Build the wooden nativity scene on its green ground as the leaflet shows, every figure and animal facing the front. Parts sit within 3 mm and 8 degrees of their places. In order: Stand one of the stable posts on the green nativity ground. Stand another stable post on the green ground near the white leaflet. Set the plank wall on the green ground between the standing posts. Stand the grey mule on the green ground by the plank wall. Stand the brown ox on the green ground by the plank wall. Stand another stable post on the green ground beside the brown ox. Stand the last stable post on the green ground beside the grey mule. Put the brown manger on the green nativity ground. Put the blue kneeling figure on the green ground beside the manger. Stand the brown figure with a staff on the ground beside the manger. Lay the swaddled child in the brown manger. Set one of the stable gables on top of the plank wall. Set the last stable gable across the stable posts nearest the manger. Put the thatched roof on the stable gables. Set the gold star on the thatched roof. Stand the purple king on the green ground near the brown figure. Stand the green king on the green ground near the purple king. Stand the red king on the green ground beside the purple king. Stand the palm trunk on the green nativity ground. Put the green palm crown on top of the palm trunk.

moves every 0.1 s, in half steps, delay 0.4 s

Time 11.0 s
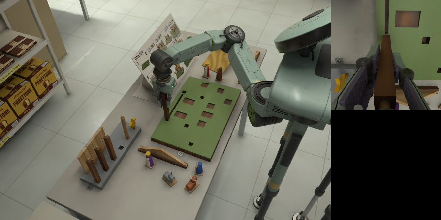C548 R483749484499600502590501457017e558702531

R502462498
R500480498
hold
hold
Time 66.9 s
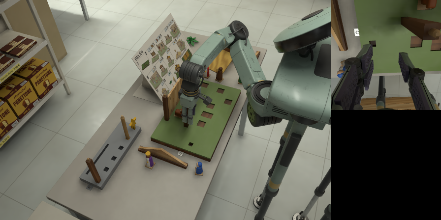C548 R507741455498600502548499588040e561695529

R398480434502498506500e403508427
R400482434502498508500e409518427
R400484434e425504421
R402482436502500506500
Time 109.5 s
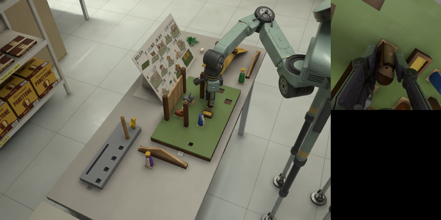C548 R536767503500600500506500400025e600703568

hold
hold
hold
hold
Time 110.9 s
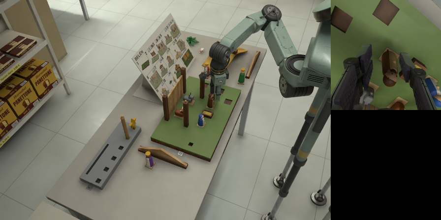C548 R544761508499600500518500402042e610703570

R504502624502474498500e556500492
R499502628502474498500e538504495
R492506622502474498500e520502497
R484508623502474500500e508486496
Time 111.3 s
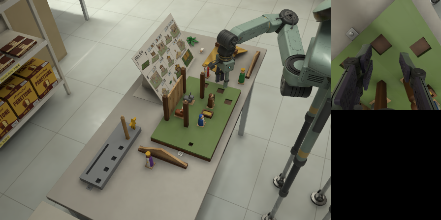C548 R553760530499600499541499409042e632713573

R478506623502474500500e492486498
R474506621502474500500
R468510623502474500500
R464510619502474502500
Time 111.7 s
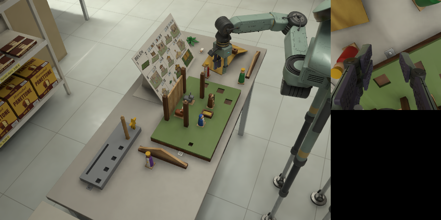C548 R553761556500600498558499419042e641715572

R460510622504474502500
R458510618504476502500
R458512618502478500500
R460512612502478500500
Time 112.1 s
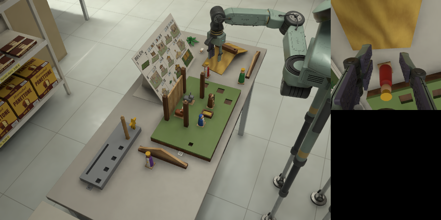C548 R549762582501600498573498431042e637715573

R467510589504482502500
R474508567504486502500
R483504537
R490502512
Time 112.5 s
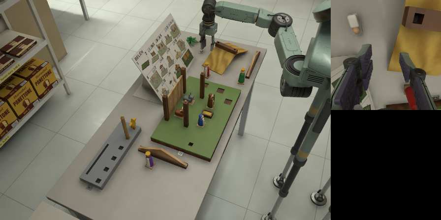C548 R541764608501600498584498446042e623717575

hold
hold
hold
hold
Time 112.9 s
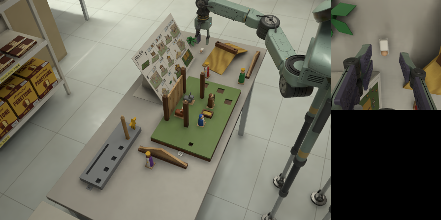C548 R536766622500600498589499455042e610718574

R498522500500494500500
R498546500500488500500
R500552500500490500500
R500544500502494502500
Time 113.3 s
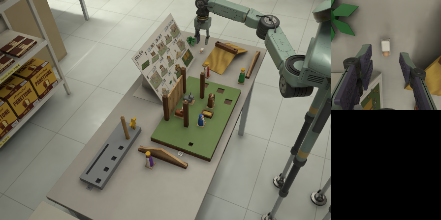C548 R536766622500600499589499455042e610718574

R500536500502496502500
R500530500500498500500
R500516500
hold
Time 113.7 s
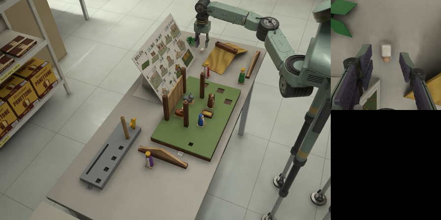C548 R535774622501600499592499460042e611722574

hold
R500500500500500500460
R500500500500500500460
R500500500500500500460
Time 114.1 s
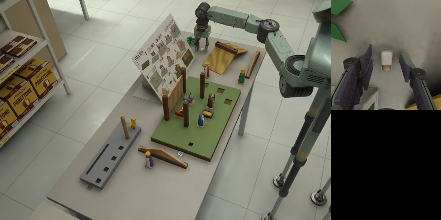C548 R535780622500600500592500462042e612725575

R500500500500500500462
hold
hold
hold
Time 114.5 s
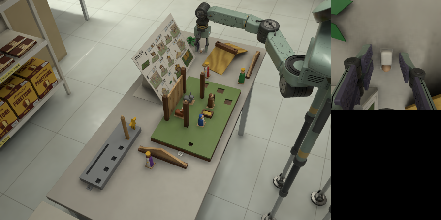C548 R535780622500600500592500462038e612725575

hold
hold
hold
hold
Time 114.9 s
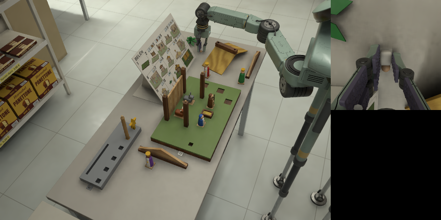C548 R535780622500600500592500462018e612725575

hold
R500480500
R502460494500502500500
R503448474500508500500
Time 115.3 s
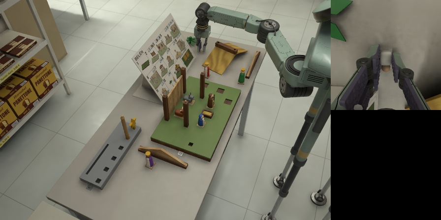C548 R535780622500600500592500462017e612725575

R504446450500516500500
R505444424498524500500
R509444404498528500500
R510450394498532498500
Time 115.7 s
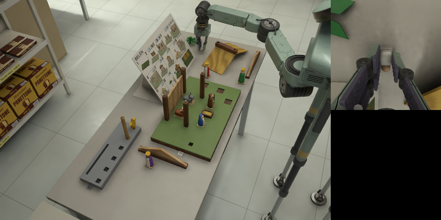C548 R535776622500600500592500461017e612723575

R510454388498534498500
R510460388498534500500
R510462386498534500500
R510462384498534500500
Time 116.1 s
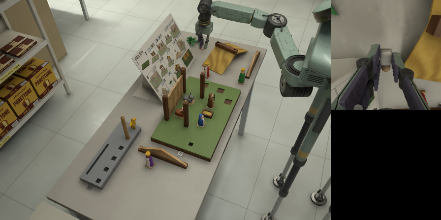C548 R537764607499600501585501447017e621716574

R508464386496534498500
R508466384496536498500
R506470382498536500500
R504472382498534500500
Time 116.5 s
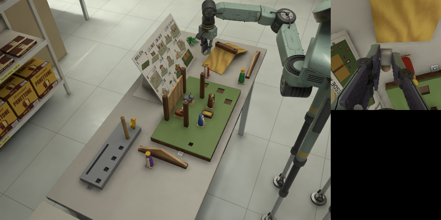C548 R539755583499600501569501427017e628710573

R504474380498534500500
R502478382498534500500e472464487
R498482378498536500500e454486496
R494488376498538500500e442488494
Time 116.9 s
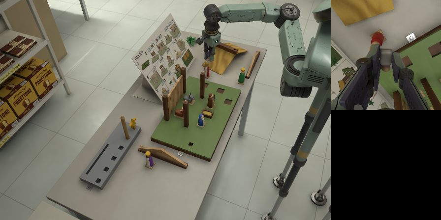C548 R540748561500600501551501414017e629702571

R490496382498538500500e430494493
R486504378498540500500e416498491
R480516383498540500500e404510489
R474532395498540500500e399524488
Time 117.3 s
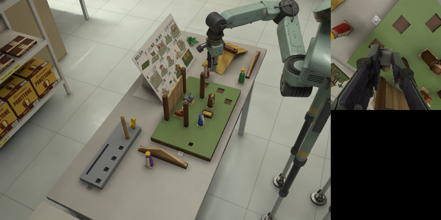C548 R541743532500600501524501403017e623695568

R471548407498542500500e405524483
R473566427498542502500e417538487
R478576447498538502500e438538490
R485574467498530502500e460530493
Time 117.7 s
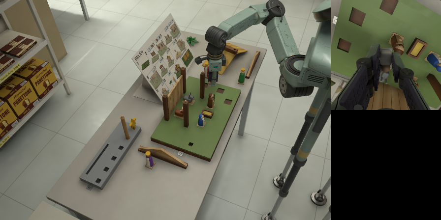C548 R538744507500600501495501400017e605694566

R491560482498522500500e480514495
R496534494498514500500e492508498
R498510500
hold
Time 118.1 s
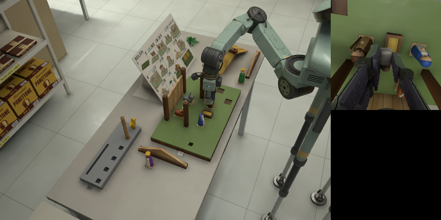C548 R533757491500600500466500406017e587701563

hold
R502508500502498500500
R502516500504496500500
R502520500
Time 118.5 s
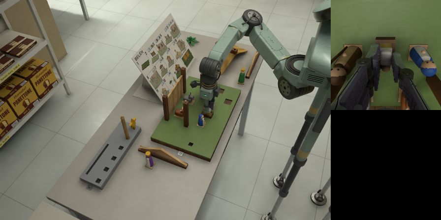C548 R531765488500600500456500410017e584703562

R500518500
R500512500
R500506500
hold
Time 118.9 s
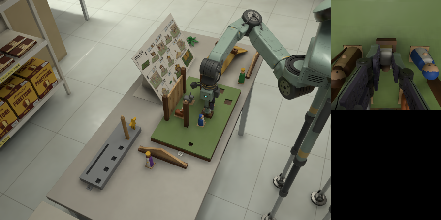C548 R532767488500600501457501410017e584703562

R500502500
hold
hold
R500500500500500500515
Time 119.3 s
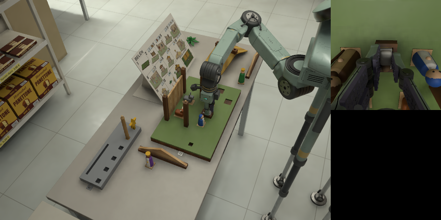C548 R532770488500600501458501409017e583704562

hold
hold
hold
hold
hold
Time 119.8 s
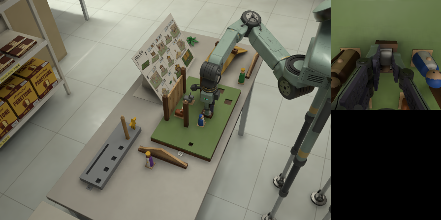C548 R532770488500600501458501409017e583704562

R502478498
R504454494
R507440482500500498500
R509440464498498496500
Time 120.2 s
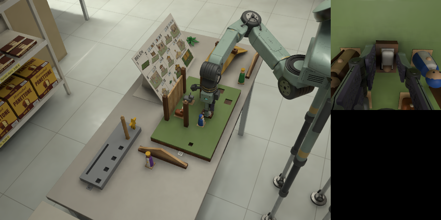C548 R532770488500600501458501409032e583704562

R500450448498498494500e459488471
R484464437498500492500e431514462
R457480425498502492500e414516447
R435490416496502494500e409506429
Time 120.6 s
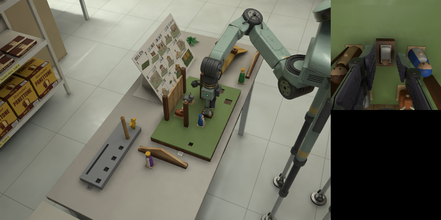C548 R533762487501600501458501409032e583700561

R421496415496500494500e413502419
R411502419496500494500e419506415
R403506421496502494500e423514409
R401510430496502494500
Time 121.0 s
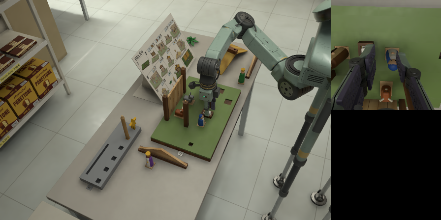C548 R531754476505600499458502409032e570700552

R398510436496502496500
R394510442496502496500e448512402
R390510444496500496500e454514392
R394510450494500496500
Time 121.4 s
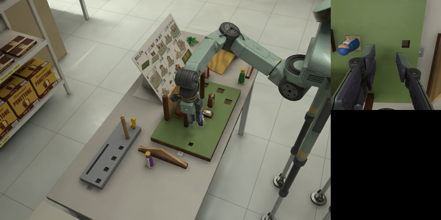C548 R510753456511599496457502410032e552701533

R417510461496500498500
R437508472498500500500
R465504485
hold
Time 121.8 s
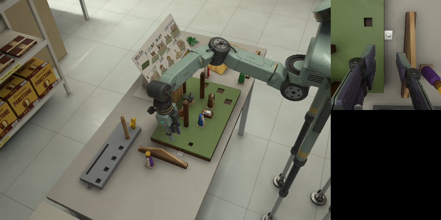C548 R488755442517598493457501410032e540705511

R496502504
hold
R500504502500500500500
R502520500
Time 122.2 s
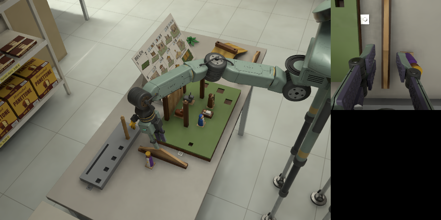C548 R475756436519598491457501410032e535709493

R506540500
R508550498498502500500
R506546498
R506540498
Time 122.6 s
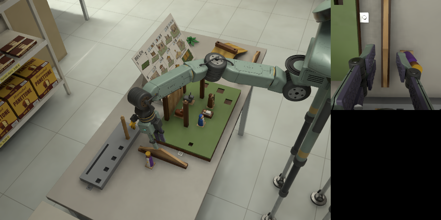C548 R474756436518598491457500410032e535709494

R504532498
R504526498
R502522498
R502514500
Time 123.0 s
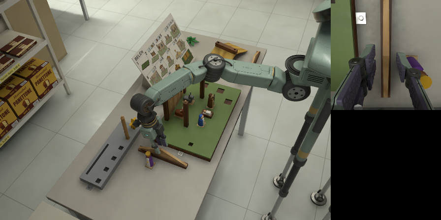C548 R476766436518598491456500410032e535713498

hold
R500500500
R500500500500500500468
hold
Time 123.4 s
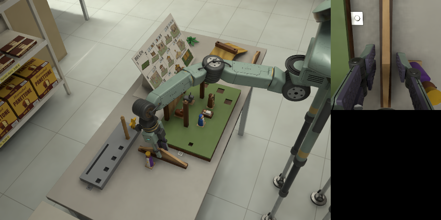C548 R476772435518598490456499410032e535716499

hold
hold
hold
hold
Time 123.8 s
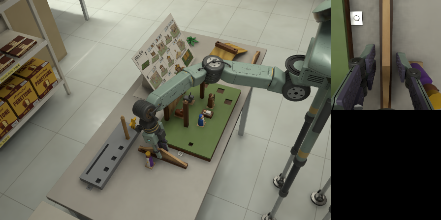C548 R477772435518598490456500410030e535716499

hold
hold
hold
hold
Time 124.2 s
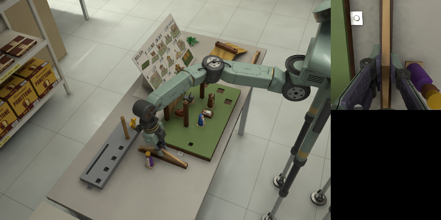C548 R477772435518598490456500410010e535716499

hold
hold
R498474500
R500444506500504500500
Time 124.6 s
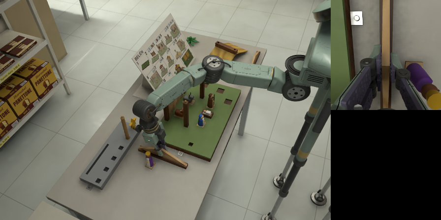C548 R477772435518598491456500410009e535716499

R503414522502514502500
R505400540504526502500
R506394556504536504500
R506396568504544506500
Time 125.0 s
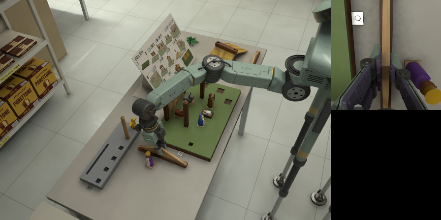C548 R476769435518598490456500410009e535716499

R509398574502548506500
R511402576502550504500
R513406582500552504500
R515412588500556504500
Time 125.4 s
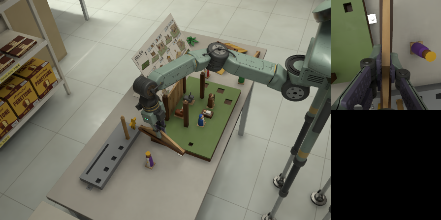C548 R477748445513599490437500422009e538704505

R522426597498560502500e548474568
R526442603498562500500e553486576
R530466607496564498500e555502582
R534480611494568498500e563506586
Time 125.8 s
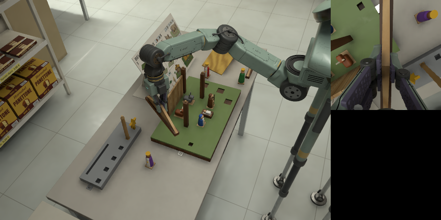C548 R480727462504599487413497451009e548692517

R536498613492568496500e571506583
R536508607492564494500e575504573
R529514587494552494500
R522516563496538496500
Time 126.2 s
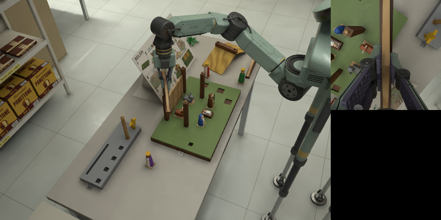C548 R486716484496599484400496497009e560687533

R511510532498520498500
hold
R500500500
hold
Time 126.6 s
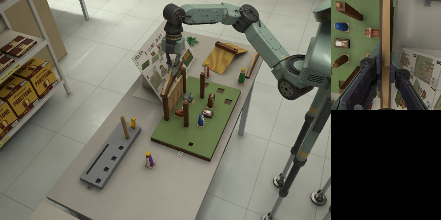C548 R493718505491598481408500539009e575689549

hold
R500508500
R502516500500498498500
R502520500
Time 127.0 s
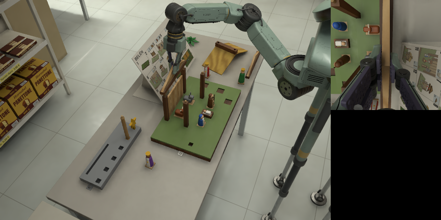C548 R494719507491598481410500544009e578689552

R500518500
R500518500
R500518500
R500512500
hold
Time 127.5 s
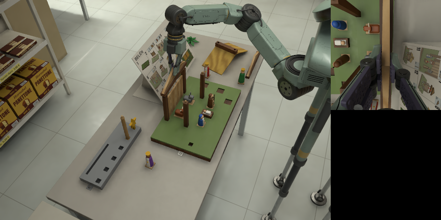C548 R494722507492598481410501543009e578690553

hold
R500504502500500500515
hold
hold
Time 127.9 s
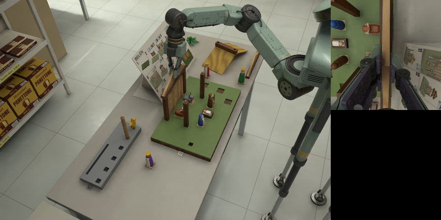C548 R494725507492598481410501544009e578691554

hold
hold
hold
hold
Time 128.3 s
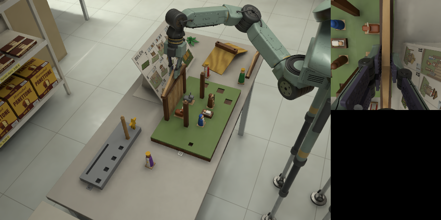C548 R494726507492598481410501543017e579692554

hold
R500482502
R504466508
R515466523
R526476543500502500500
R538488563
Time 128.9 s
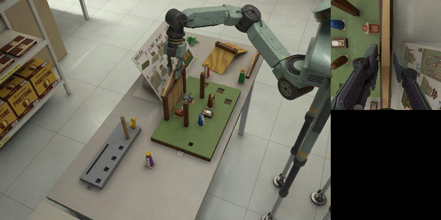C548 R494725508492598481410501543024e579692554

R553496574500500502508
R571506583e582520547
R585514585e592526547
R593524581e600528542
